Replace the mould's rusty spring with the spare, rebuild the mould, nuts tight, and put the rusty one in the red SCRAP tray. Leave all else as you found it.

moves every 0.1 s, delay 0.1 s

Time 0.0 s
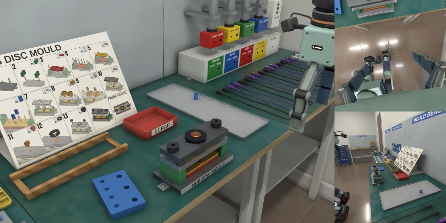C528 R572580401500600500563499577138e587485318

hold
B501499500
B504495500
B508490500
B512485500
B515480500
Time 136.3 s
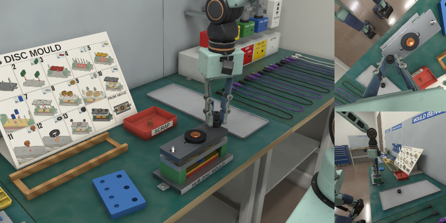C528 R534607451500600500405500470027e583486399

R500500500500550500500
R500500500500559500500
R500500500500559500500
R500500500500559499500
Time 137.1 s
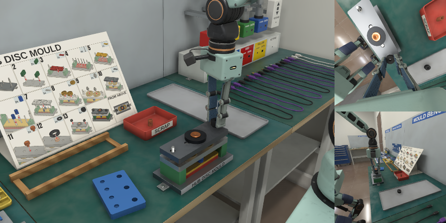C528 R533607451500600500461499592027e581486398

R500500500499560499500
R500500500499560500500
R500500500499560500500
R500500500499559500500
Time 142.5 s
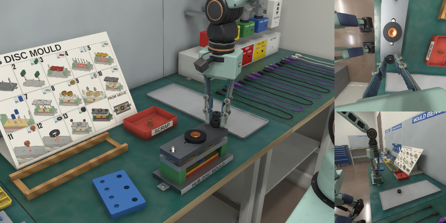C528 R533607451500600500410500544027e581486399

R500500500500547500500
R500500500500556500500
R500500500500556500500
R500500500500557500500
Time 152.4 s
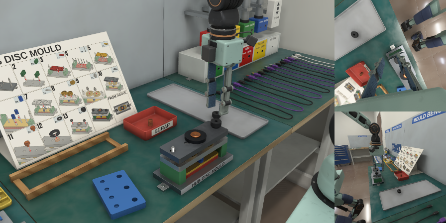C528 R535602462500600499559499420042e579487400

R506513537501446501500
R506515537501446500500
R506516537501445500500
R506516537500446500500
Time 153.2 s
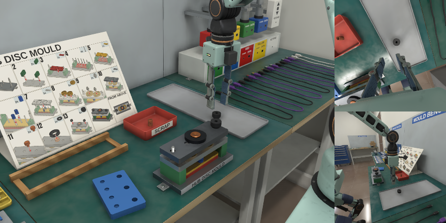C528 R541615494500600499578500562042e579499430

R504515522501464501500e511517523
R503511514501476501500
R502509508501487500500
R500507505
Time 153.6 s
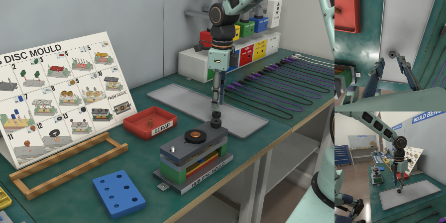C528 R542622504500600500533500594042e582507440

R500505503
R500504501500500500500
R500502500
hold
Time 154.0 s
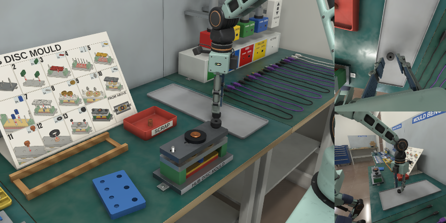C528 R542624505500600500529500596042e582508442

hold
hold
Re494498497
Re487497495
Re485496493
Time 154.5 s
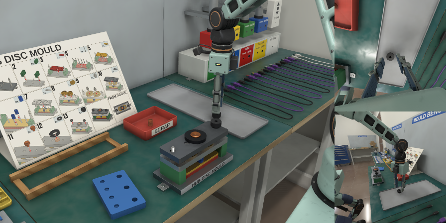C528 R543624505500600500530500596042e580508441

Re484497493
hold
hold
hold
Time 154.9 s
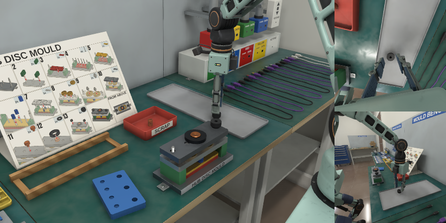C528 R542624505500600500530500596042e576507439

hold
R500506500
R500513501
R500515501
R500511500
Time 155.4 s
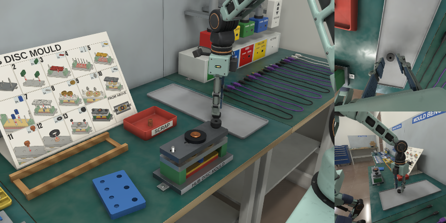C528 R543627505500600500530500596042e575508440

R500505499
R500502500
hold
R500500500500500500476
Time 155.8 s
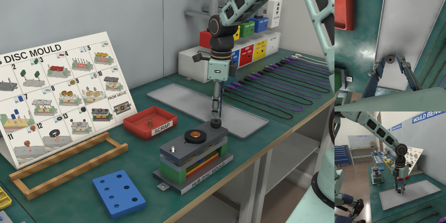C528 R542630505500600500530500596042e575509442

hold
hold
hold
hold
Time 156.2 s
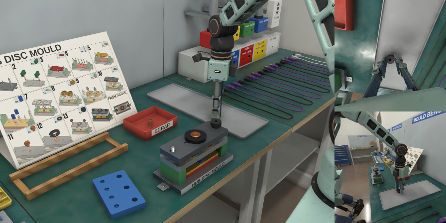C528 R542630505500600500530500596027e575509442

hold
hold
hold
R500492500
R500483499500498500500
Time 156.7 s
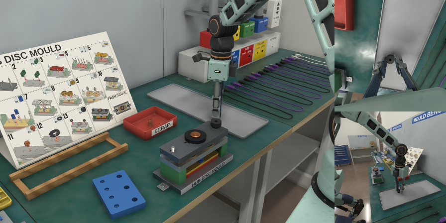C528 R543630505500600500530500596027e575509441

R496473490500485500500
R490469478500470500500
R483469463500458500500
R478472452500451500500
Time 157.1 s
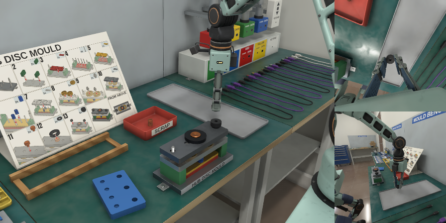C528 R540620501500600500507500600027e577504435

R475477446499448500500
R474480445499448500500
R474483444499448500500
R474485443499448500500
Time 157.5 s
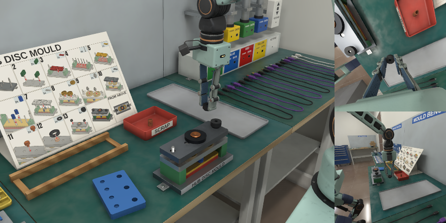C528 R530609478500600501436499577027e580494421

R474488442499448500500
R473489441499448500500
R473490441499448500500
R473492442498448500500
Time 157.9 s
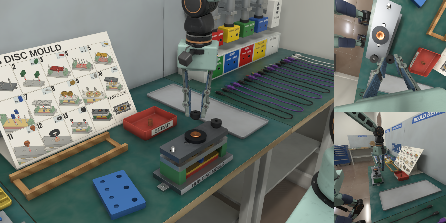C528 R519603454500600501401500510027e580489409

R475495446498452500500
R477498452499457501500
R483501464499470501500
R488503476499484501500
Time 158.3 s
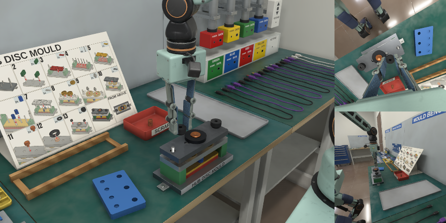C528 R507601428500600501423501437027e578488403

R493504487499494500500
R496505493
hold
R500502500
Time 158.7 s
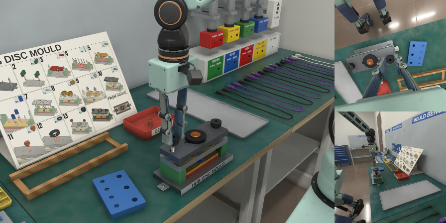C528 R504603423501600500429501430027e577488404

hold
hold
R500500500
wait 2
R500502500
R500504500
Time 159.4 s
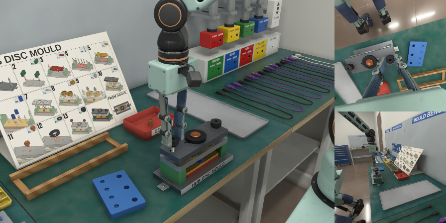C528 R504603423500600500429500430027e577488404

R500506500
R500507500
R500506500
R500505500
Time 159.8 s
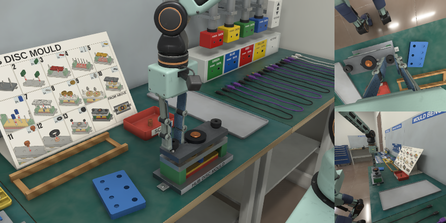C528 R504606423500600500429500430027e576489406

hold
hold
R500502500500524500500
R500502500500549500500
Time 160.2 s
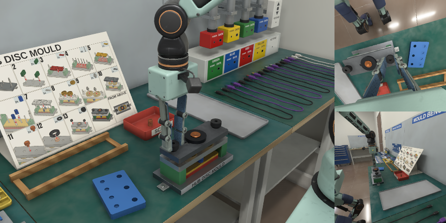C528 R504606423500600500426501433027e575489406

R500502500500560500500
R500502500500561500500
R500502500500561500500
R500502500500561500500
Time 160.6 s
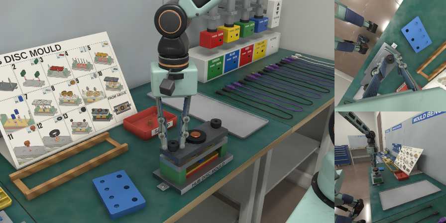C528 R504606423500600500400500502027e574488402

R500502500500561500500
R500502500500559499500
R500502500500560499500
R500502500500560499500
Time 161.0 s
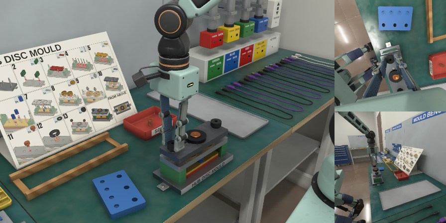C528 R504606423500600500448500585027e573488399

R500502500500560499500
R500502500500560499500
R500502499500560500500
R500502499500560500500
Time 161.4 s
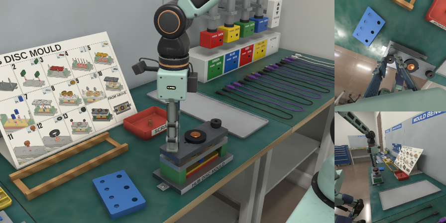C528 R504606423500600500534500594027e572487396

R500502499499560499500
R500502499499560499500
R500502499500560500500
R500502499500560500500
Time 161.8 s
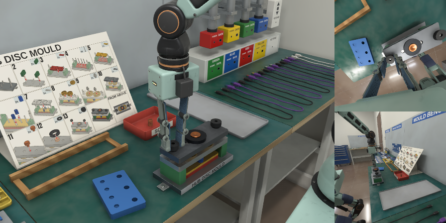C528 R504606423500600500594500533027e572487395

R500502499499560499500
R500502499500560499500
R500502499500561500500
R500502499500561500500
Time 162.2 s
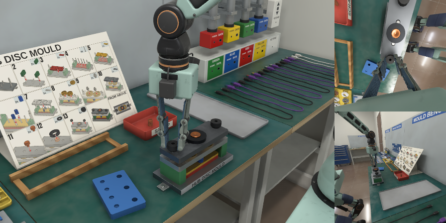C528 R504606423500600501585500448027e571487394

R500502499499560499500
R500502499499557500500
R500502499500542500500
R500502499500526499510
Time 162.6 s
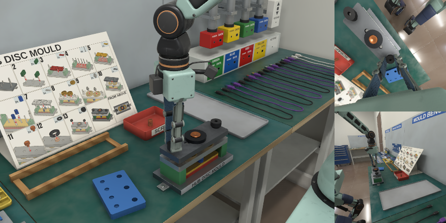C528 R504607423500600500525500403027e570487393

R500502499499513500508
hold
R500499501500501500500
hold
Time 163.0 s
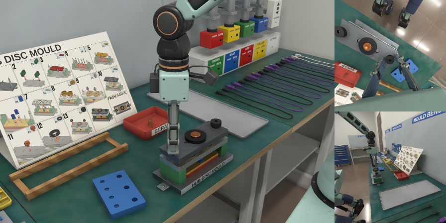C528 R504607422500600500501500400035e570487392

R500500500
hold
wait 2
R500500500500475500500
R500500500500450500500e502500506
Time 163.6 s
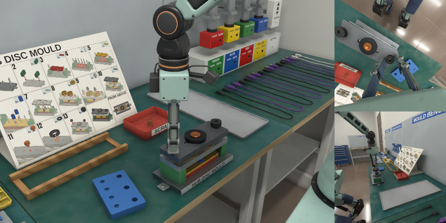C528 R504607422500600500501500400035e570487392

R500500500500441500500
R500500500500441501500
R500500500500441501500
R500500500500440500500
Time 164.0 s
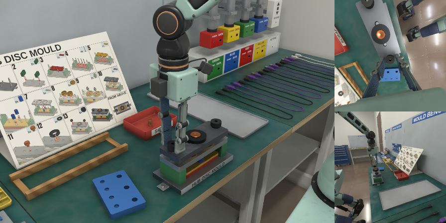C528 R504607422500600500580500440035e571487394

R500500500500440500500
R500500500500441500500
R500500500500440500500
R500500500500440500500
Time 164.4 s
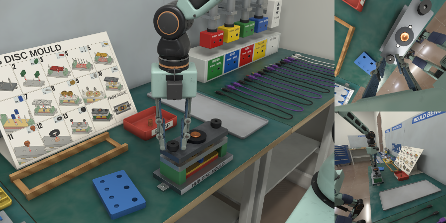C528 R504607422500600500599500513035e571487395

R500500500500441500500
R500500500500441500500
R500500500499441500500
R500500501499441500500
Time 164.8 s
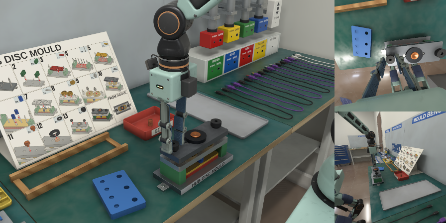C528 R504607422500600500541500591035e572488397

R500500500500441500500
R500500500500441501500
R500500500500440501500e504501507
R500500500500440500500
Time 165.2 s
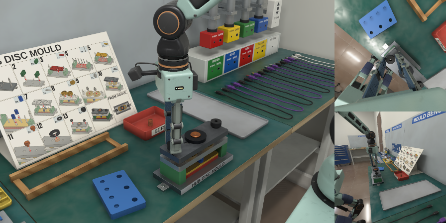C528 R504607422500600500465500594035e573488398

R500500500500440500500
R500500500500441501500
R500500500500441501500
R500500500500441500500
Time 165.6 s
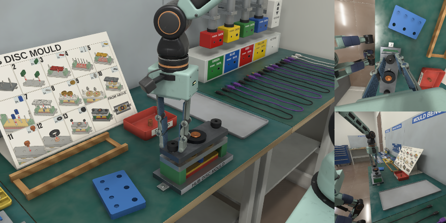C528 R504607423500600500402500521035e574488402

R500500500500440500500
R500500500500442501500
R500500500500454500500
R500500500500468500483
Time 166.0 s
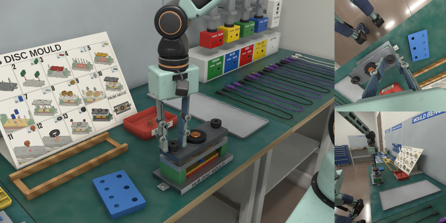C528 R504607422500600500420500440035e575489405

R500500500500483500500
hold
hold
hold
